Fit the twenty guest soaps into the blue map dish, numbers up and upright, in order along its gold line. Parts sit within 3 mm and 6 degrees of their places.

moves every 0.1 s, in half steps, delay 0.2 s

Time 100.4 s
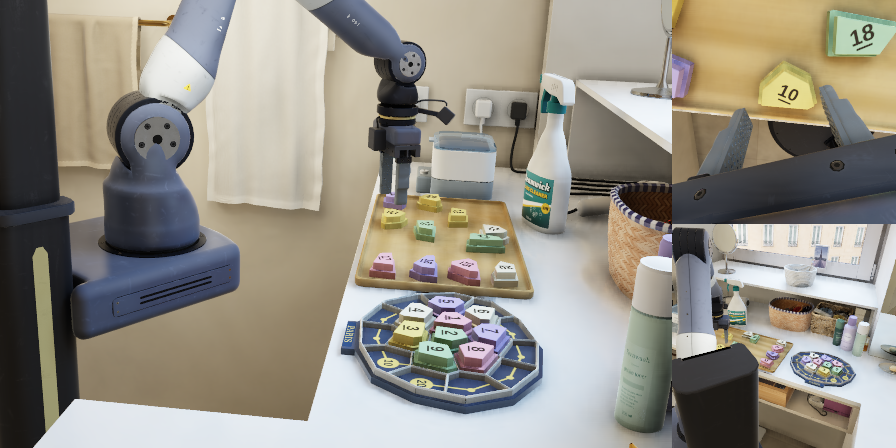C517 R530593585500600500530500405063e472478560

hold
hold
R498518500
R498536500
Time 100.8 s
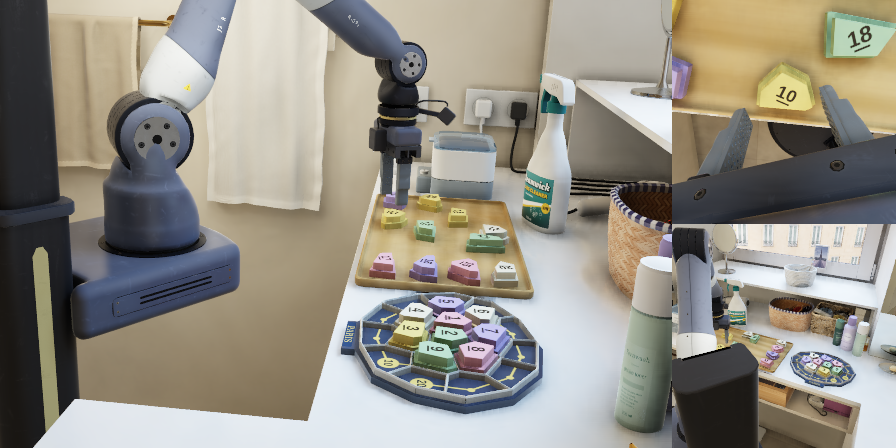C517 R530593585500600500530500405063e472478560

R498538500
R500526500
R500514498
hold
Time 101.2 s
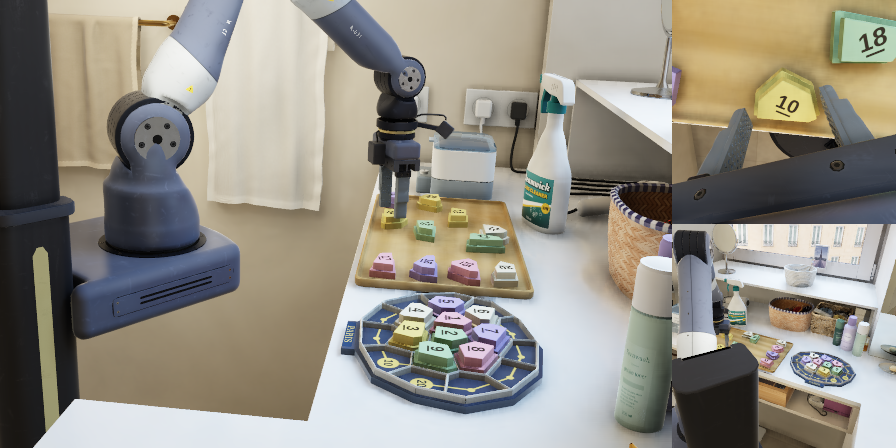C517 R530600585500600500530500405063e476480562

hold
R498498500500500500485
hold
hold
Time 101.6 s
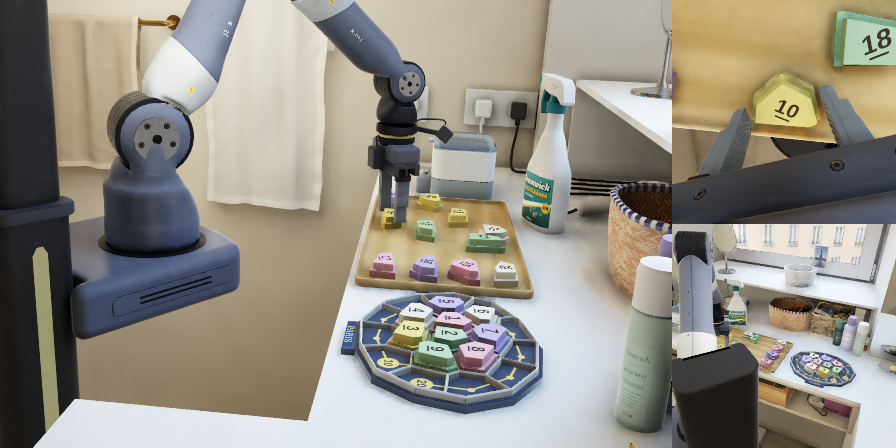C517 R530600585500600500530500405055e477481562

hold
hold
R500500498500500500495
hold
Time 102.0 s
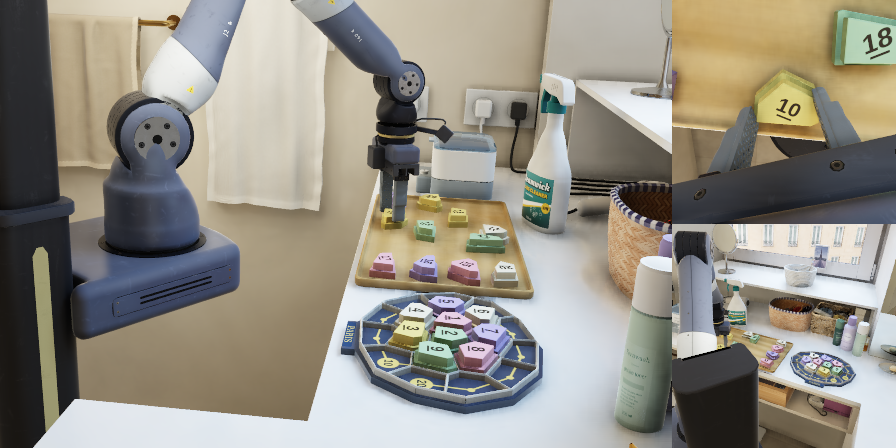C517 R530600585500600500530500405051e477481562

hold
hold
R500488500
R500474500
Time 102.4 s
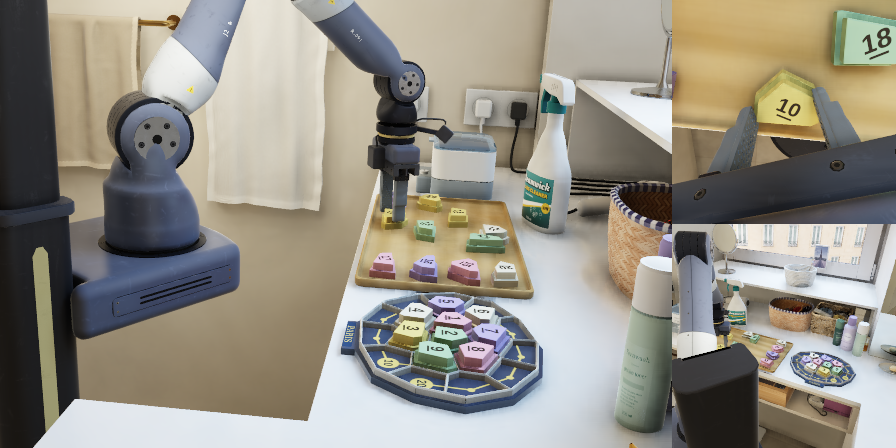C517 R530600585500600500530500405051e477481562

R500462500
R499458494
R498462470500498500500
R495470440500496500500
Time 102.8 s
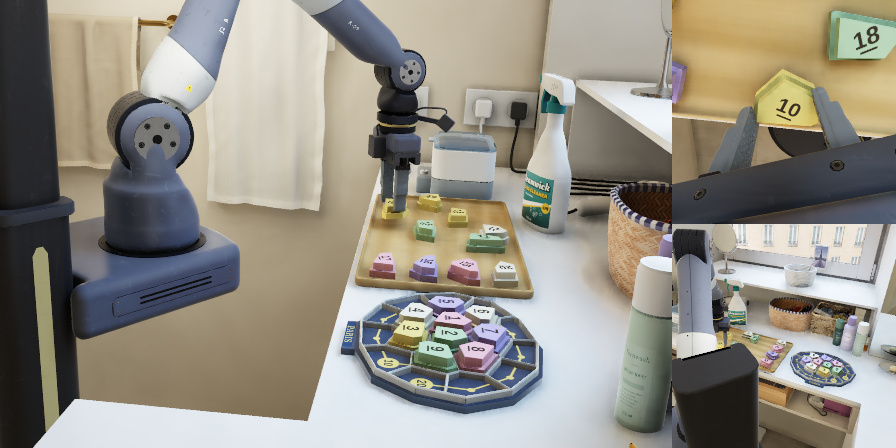C517 R530593585500600500530500405051e472478560

R494476416500494500500
R492482402500494500500
R491488394498494500500
R491490392498494500500
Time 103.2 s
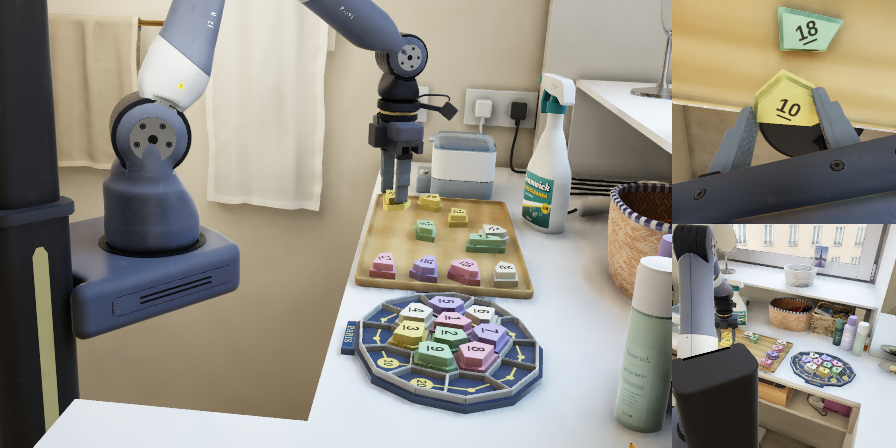C517 R529588569500600501533501406051e467475553

R491492394498492500500
R491494396498492500500
R493496394498494500500
R493498394498494500500
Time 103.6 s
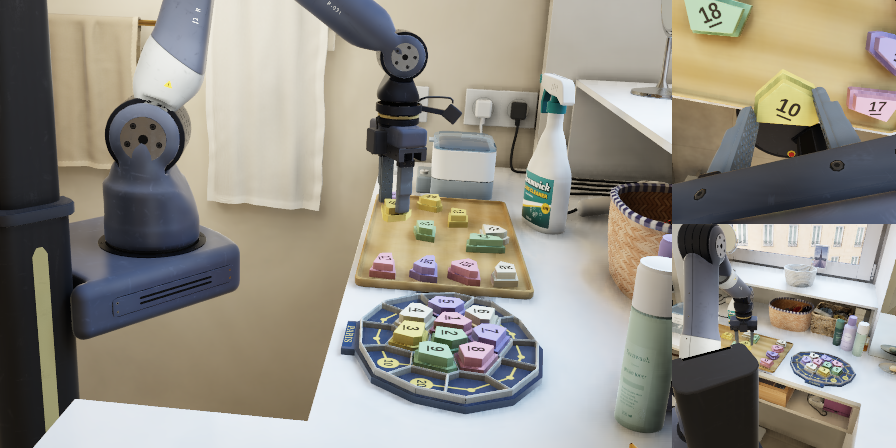C517 R527586546500600501538500408051e463473545

R491498396498494500500
R491500394498492500500
R493500394498492500500
R493502396498494500500
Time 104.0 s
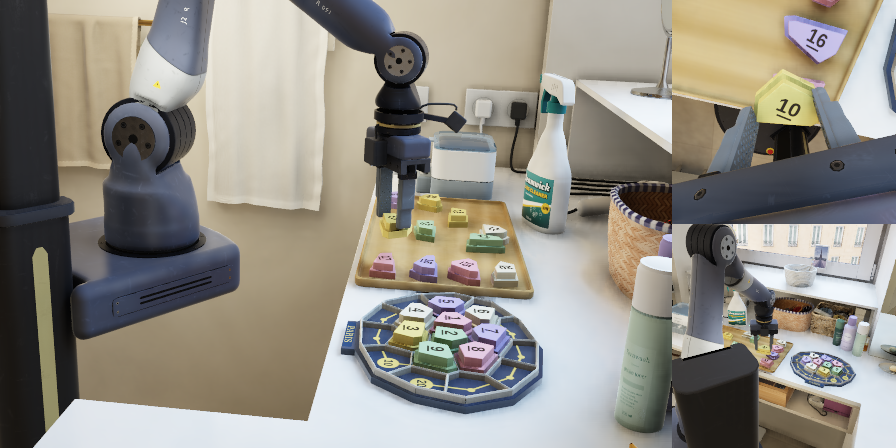C517 R525586520500600501544500410051e463473538

R493502396498494500500
R493502396498494500500
R491504394498494500500
R491506396500494500500
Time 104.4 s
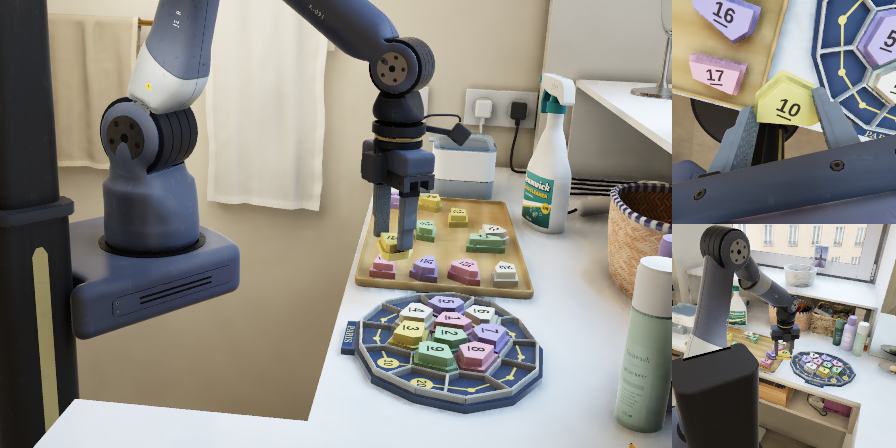C517 R524586500500600500547500412051e465475529

R493506396500492500500
R493506396498492500500
R491508396498494500500
R492510398498494500500
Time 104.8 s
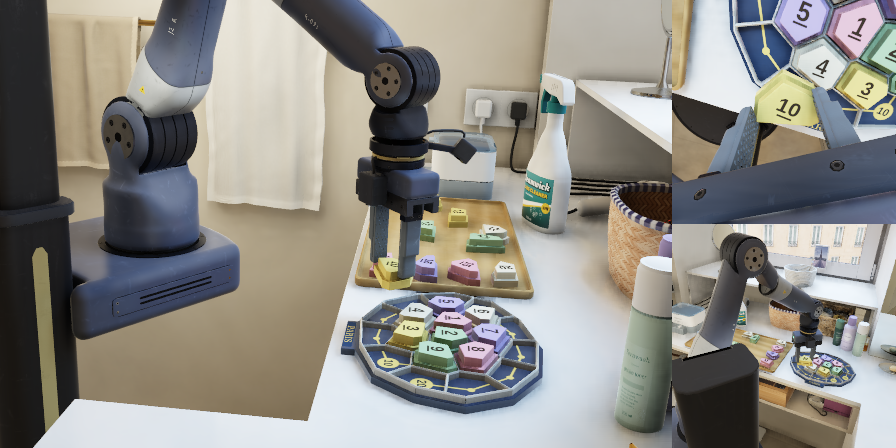C517 R522588478500600501552501415051e469479518

R493512406498494500500
R493514414498494500500
R494512434498494500500
R495508458
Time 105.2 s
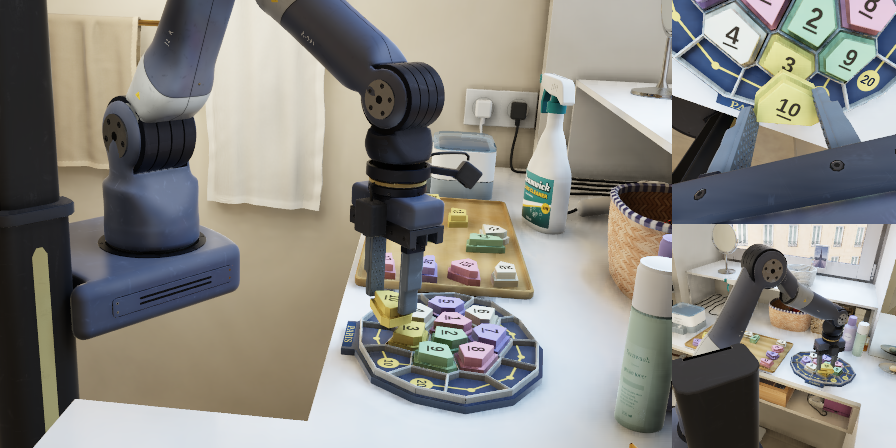C517 R521590457500600500556500417051e472486507

R498504482
R500502496500498500500
hold
hold
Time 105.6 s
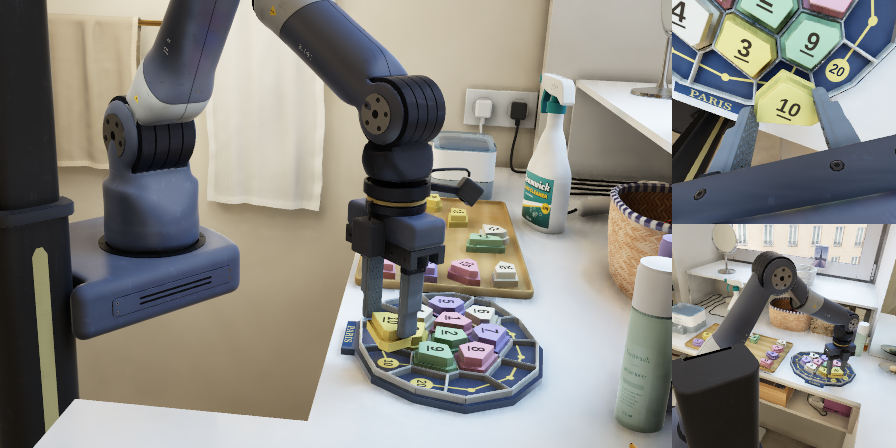C517 R520592451500600500558500419051e473488503

hold
hold
R500498504
hold
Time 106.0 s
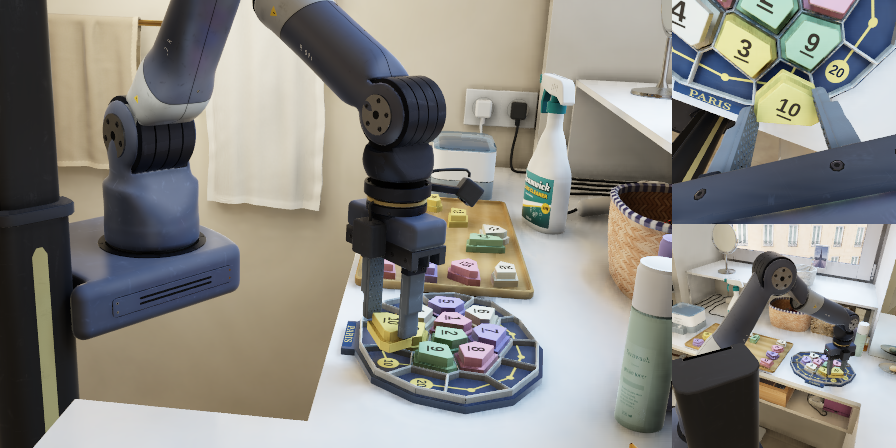C517 R520592451500600500558500419051e473488503

R499498504
hold
hold
hold
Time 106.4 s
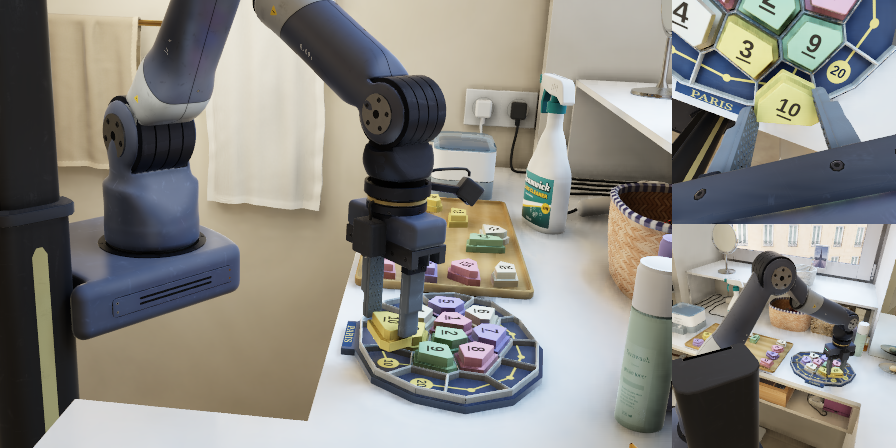C517 R520592451500600500558500419051e472488503

R498514502
R498526502
R498528502
R498522502
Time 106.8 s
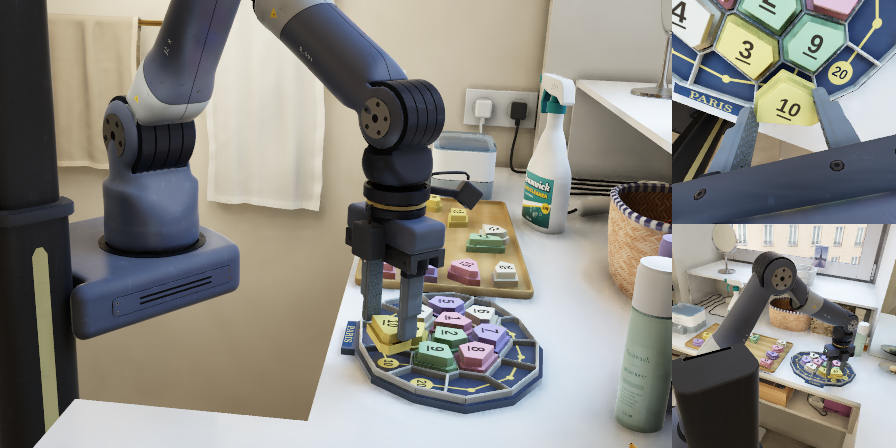C517 R520595451500600500558500419051e473489502

R498516502
R500510502
R500506502
R500504502500502500510
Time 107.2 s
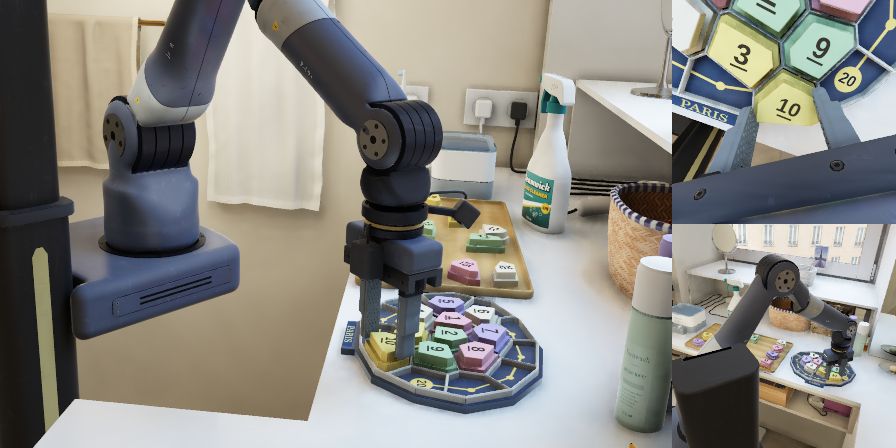C517 R520599451500600500558500419051e474490501

R500502502500502500507
hold
hold
hold
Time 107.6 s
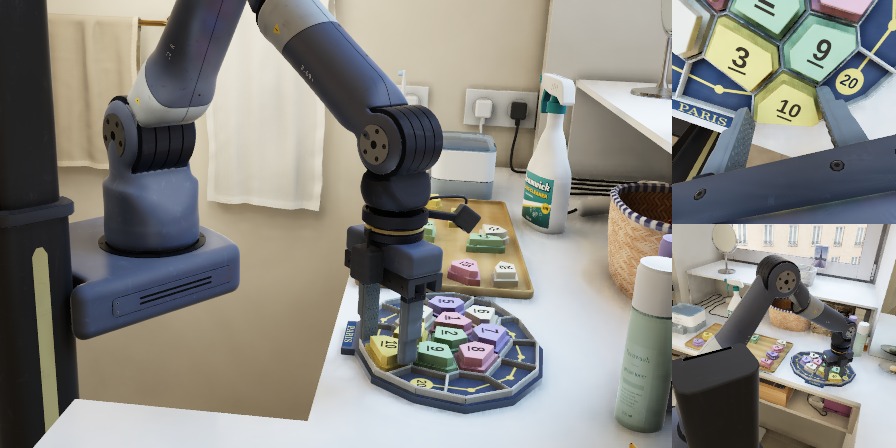C517 R520600452500600500557500418058e475491501

hold
R498478500
R501458506500498500506
R511454527500490498500
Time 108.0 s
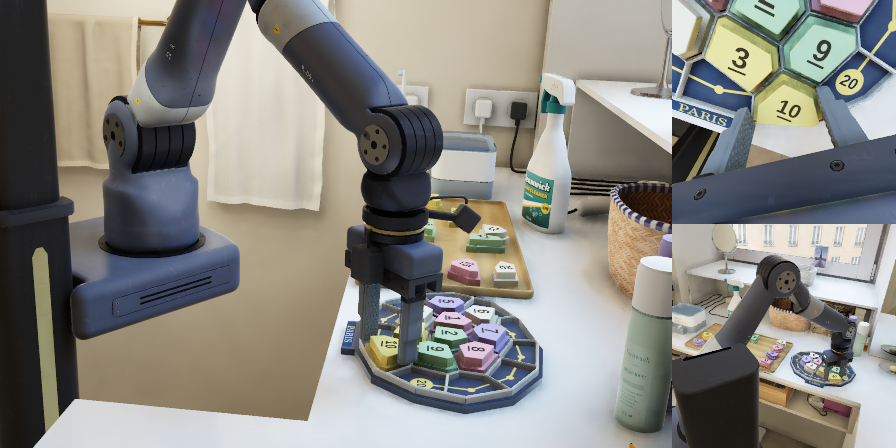C517 R520596451500600500557500418058e474490501

R523466554500482500500
R534474578500476500500
R537482590500472500500
R540486596500470500500
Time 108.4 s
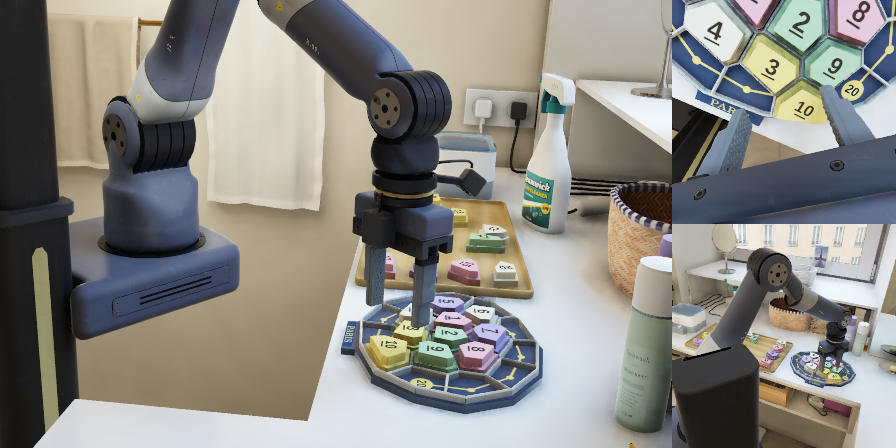C517 R526590464500600500569500427064e473485509

R542490596500470500500
R542492598500470500500
R540494596500470500500
R542496598502470500500
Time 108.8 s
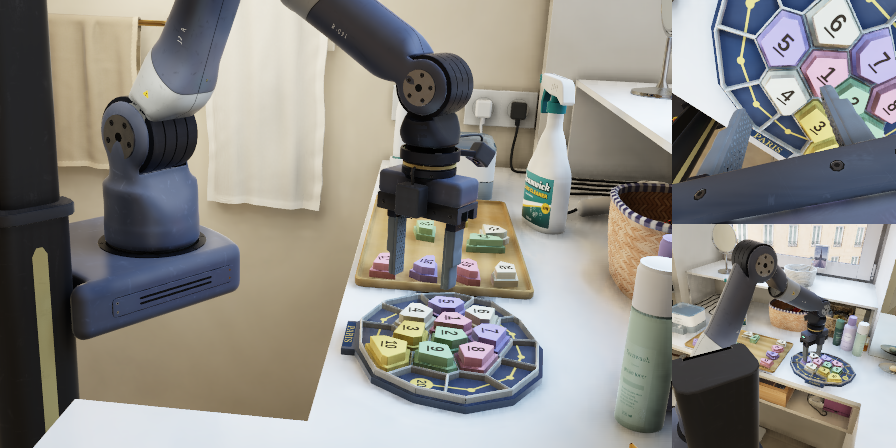C517 R534588482500600500582500442064e475482519

R542496598502470500500
R542498598500470500500
R540500596500470500500
R542502596502470500500
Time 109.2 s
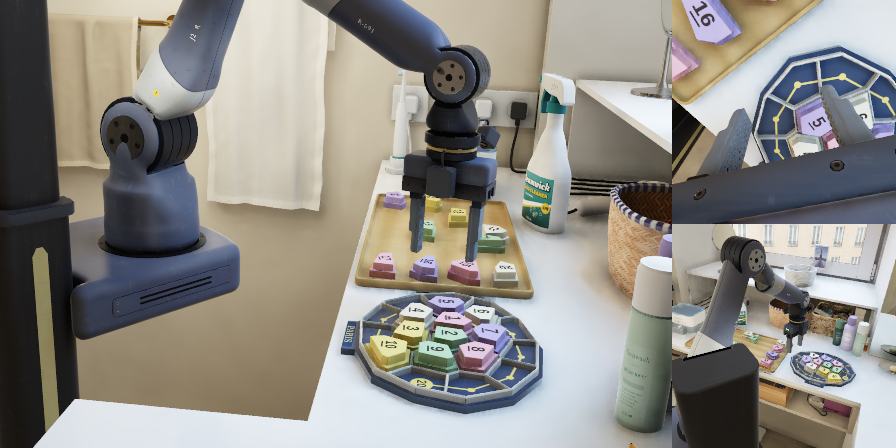C517 R544587506500600499594500465064e478481528

R542502594502470500500
R542504598502470498500
R540506596500470498500
R540508596500470500500
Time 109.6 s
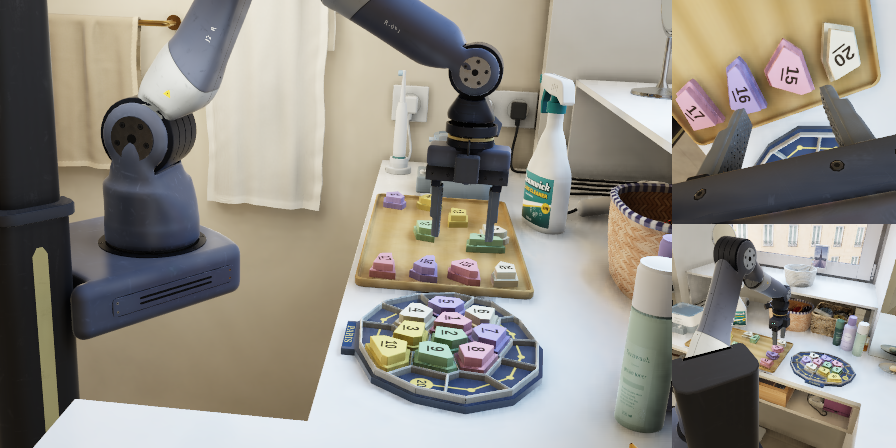C517 R552588524500600500599500484064e483483536

R540508594502470500500
R537512588502470500500
R534514582500470500500
R525514559500476500500
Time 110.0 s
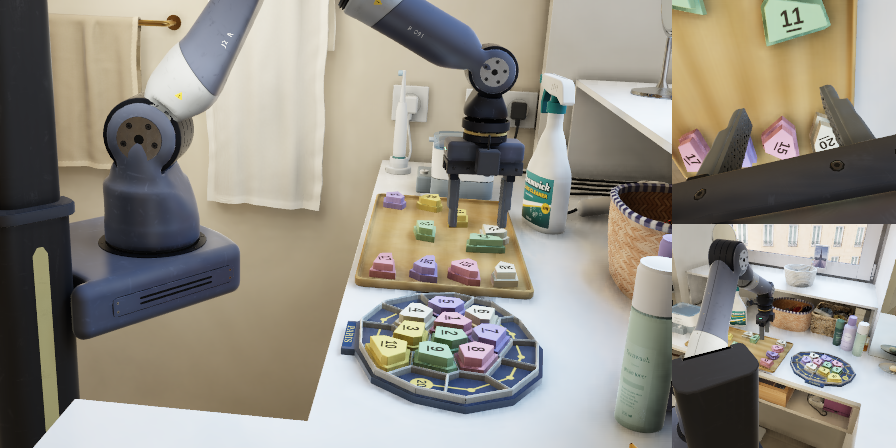C517 R562591547500600500599500510064e490487545

R517510540502482500500
R506504517502490498500
hold
R498498500
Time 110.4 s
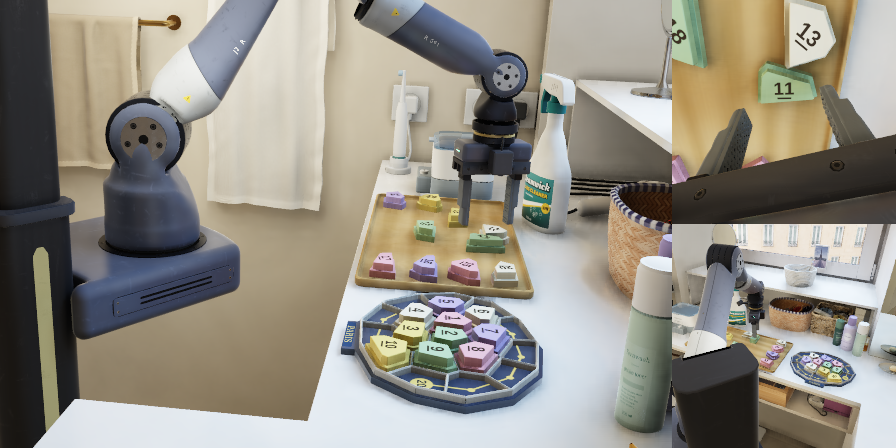C517 R565593554500600500598500522064e493490549

hold
hold
hold
R498500496
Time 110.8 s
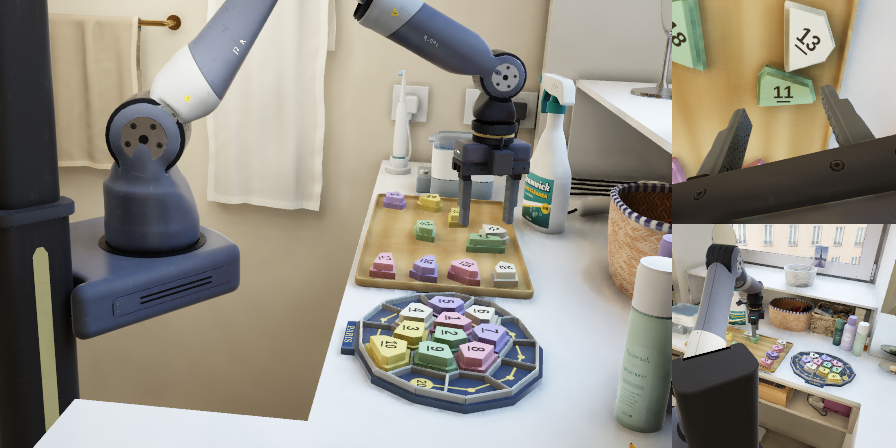C517 R565593554500600500598500522064e493490549

hold
hold
hold
R498516500
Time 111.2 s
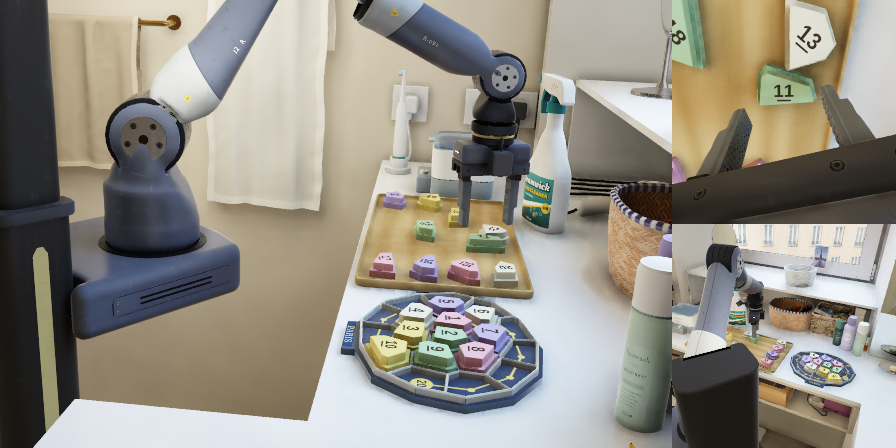C517 R565593554500600500598500522064e493490549

R498534500500502500500
R498538500
R498526500
R498514500
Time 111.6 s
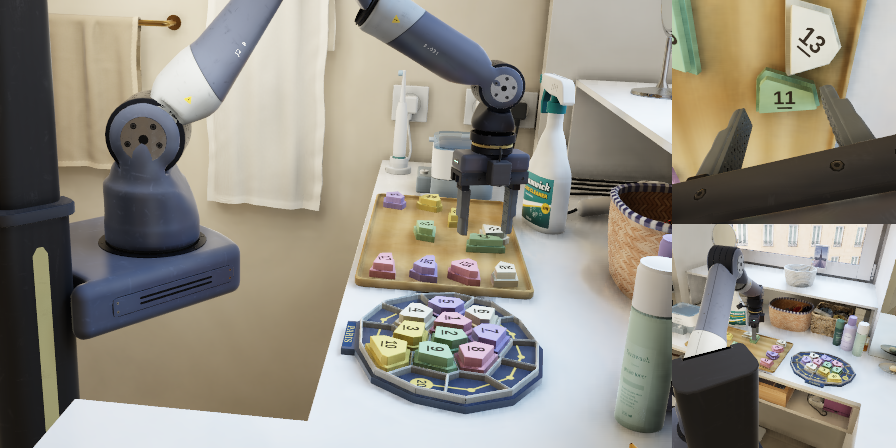C517 R564598554500600500598500521064e496492549

hold
hold
R500498500500500500485
hold
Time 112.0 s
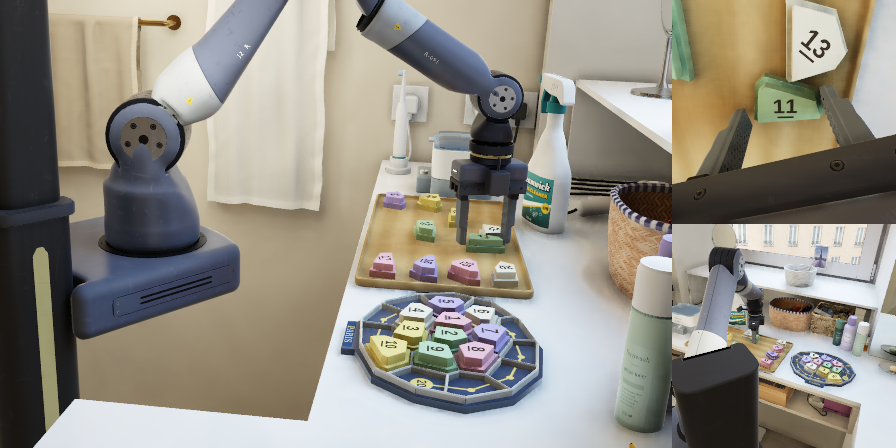C517 R564600554500600500598500521064e496493549

hold
hold
hold
R498498498500500500495
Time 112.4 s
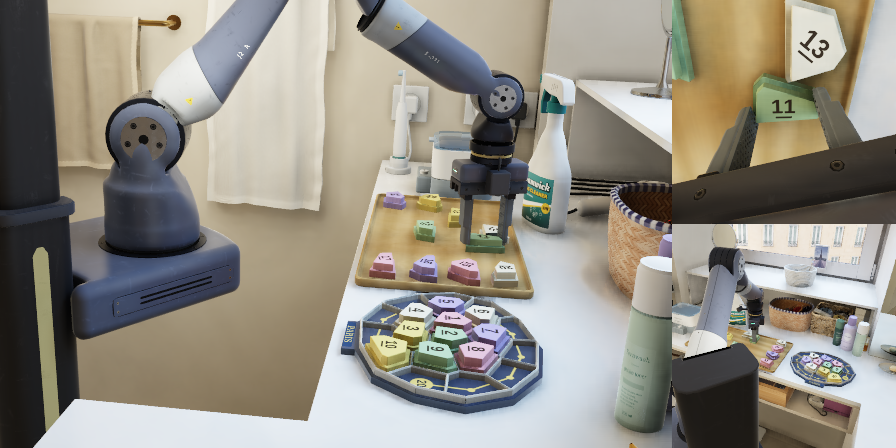C517 R565600554500600500598500521052e496493549

hold
hold
hold
R500486500
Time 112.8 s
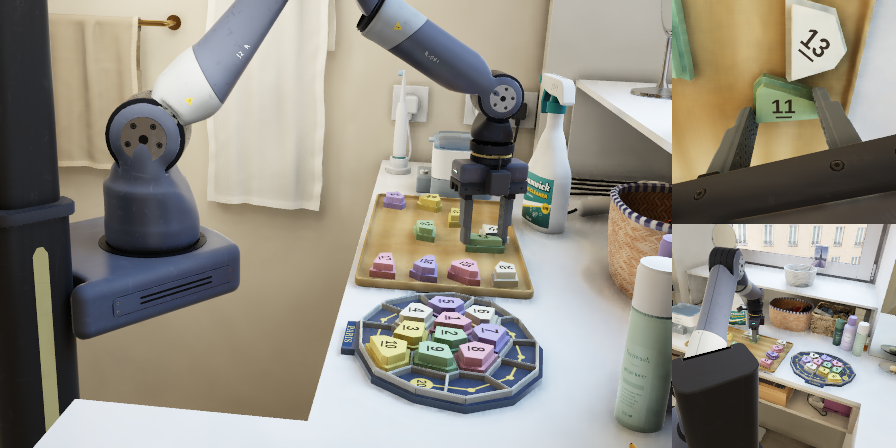C517 R564600554500600500598500521052e496493549

R500474500
R498462500
R498458496500502500500
R487462479500510500500
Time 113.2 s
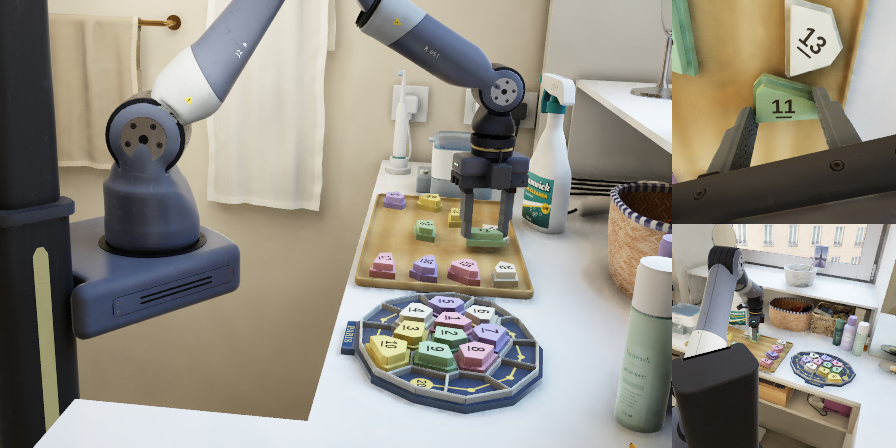C517 R565595554500600500598500521052e494491549

R477468461500522500500
R467476442500532500500
R461482430500536500500
R459486426500536500500
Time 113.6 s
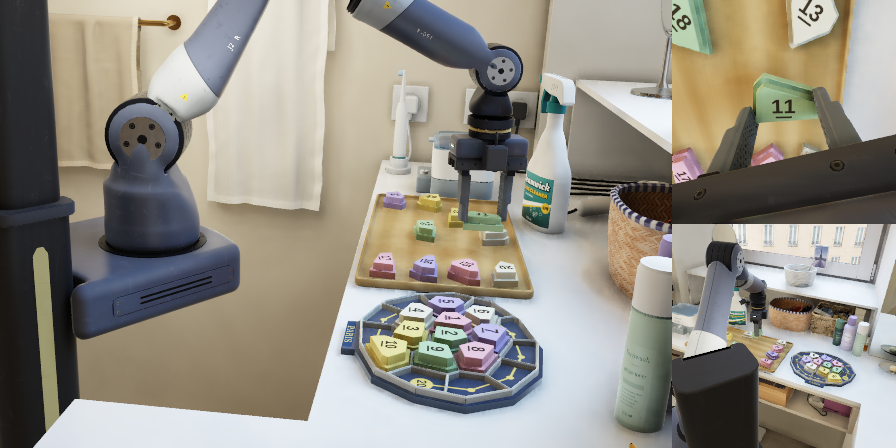C517 R560589546500600500600500506052e489486545

R459490426500538500500
R459492426500538500500
R458494424500536502500
R459496426498536502500
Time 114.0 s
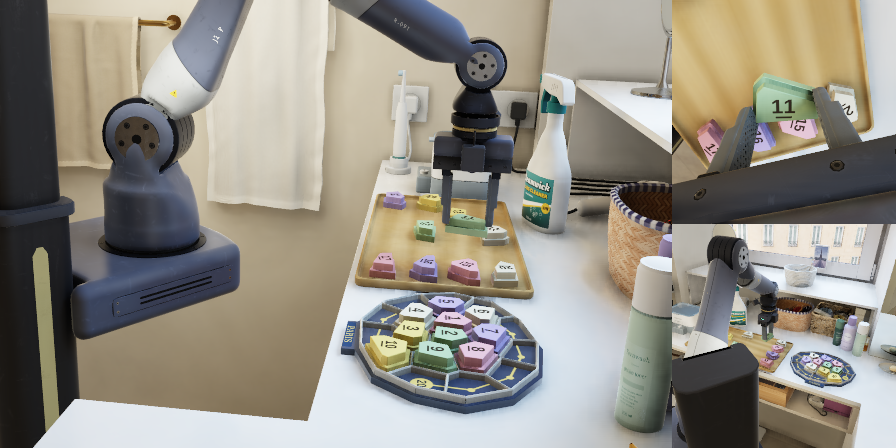C517 R552587530501600501597500478052e482482538

R458498424498538500500
R458498424500538500500
R458498424500538500500
R458500424500538500500
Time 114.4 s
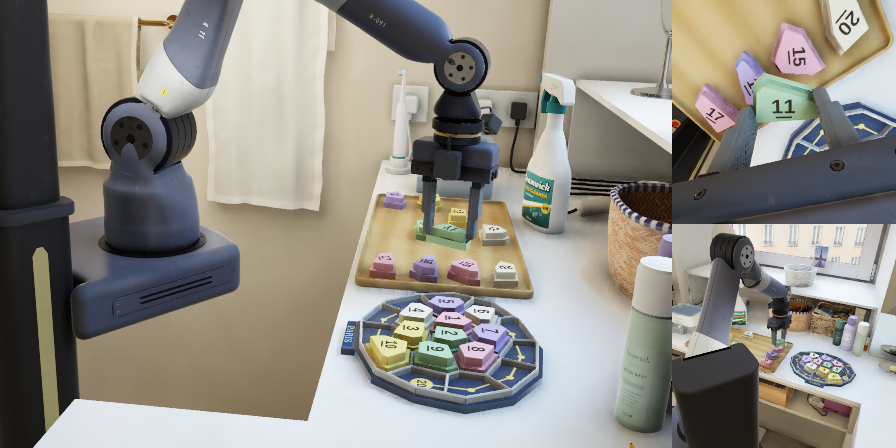C517 R543586514500600501588500452052e477480532

R461500426498536500500
R459502426498538500500
R459504426500538500500
R459506426500536500500
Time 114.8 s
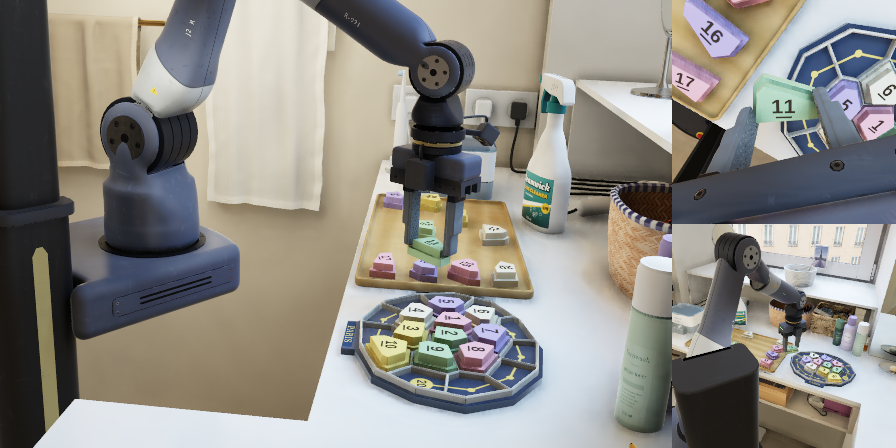C517 R533587495500600500568500426052e472479526

R458506424500538500500
R461508428498538500500
R461510428498538502500
R461512432500536502500
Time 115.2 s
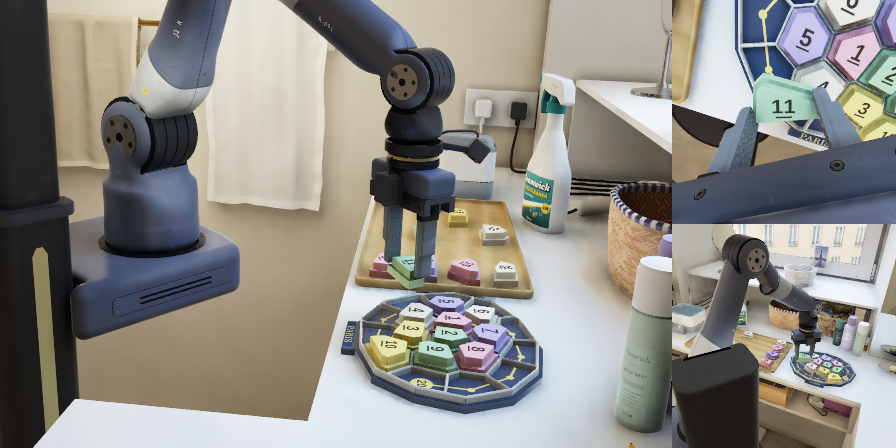C517 R525588481501600500547500412052e470479520

R464514438500536500500
R474512453498530500500
R482510472498524500500
R493504489500514500500
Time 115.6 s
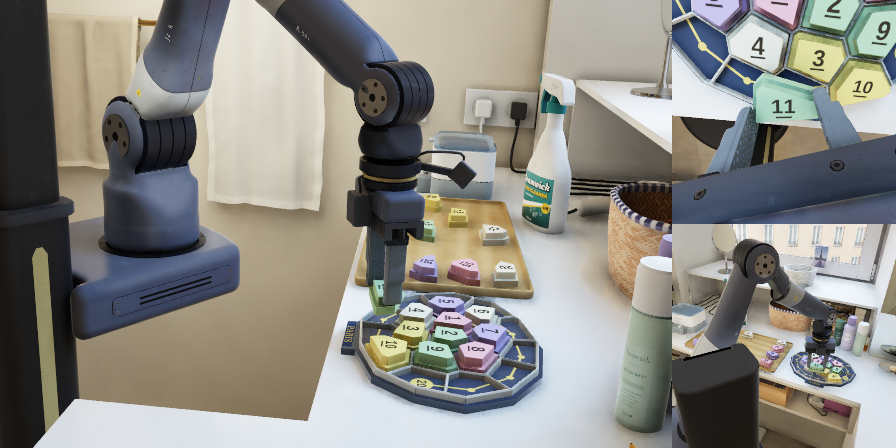C517 R518591467500600500521500402052e469482513

hold
hold
hold
hold
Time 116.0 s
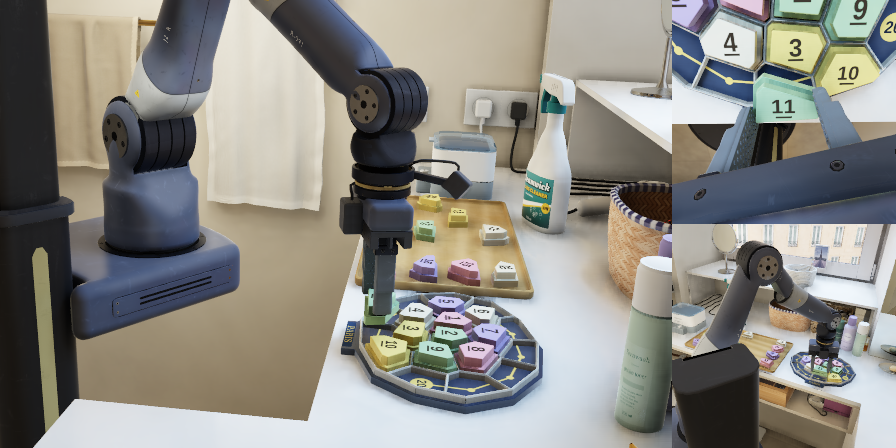C517 R517592466500600500517500401052e469482512

hold
hold
R500500502
hold
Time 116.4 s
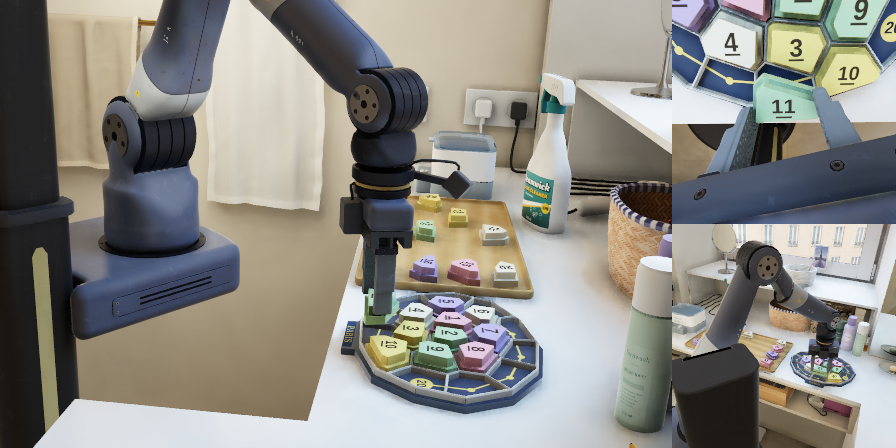C517 R517592466500600500517500401052e469482512

hold
hold
R498514502
R498530502
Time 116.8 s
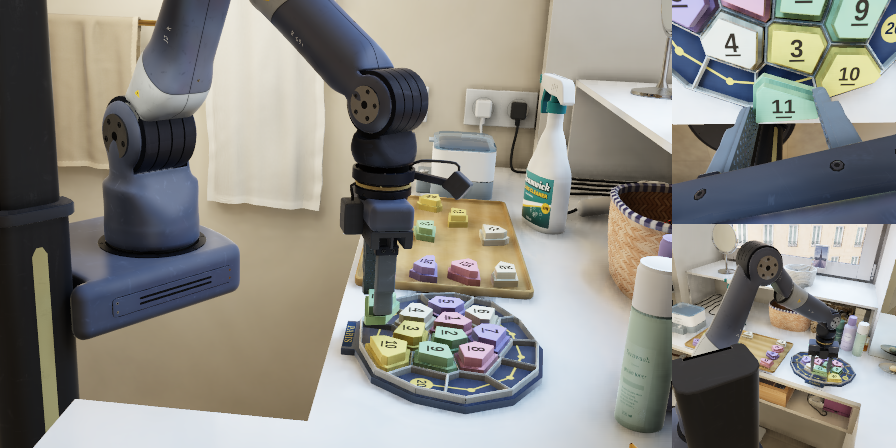C517 R518592466500600500517500401052e469482512

R500532502
R500522502
R500514502
R498512502
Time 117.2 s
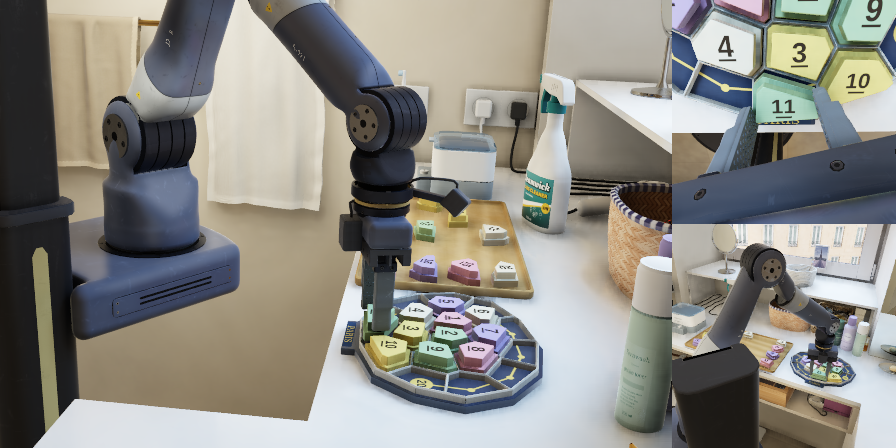C517 R518598466500600500517500401052e471484510

R498508502
R500506502500500500510
R500502502500500500503
hold
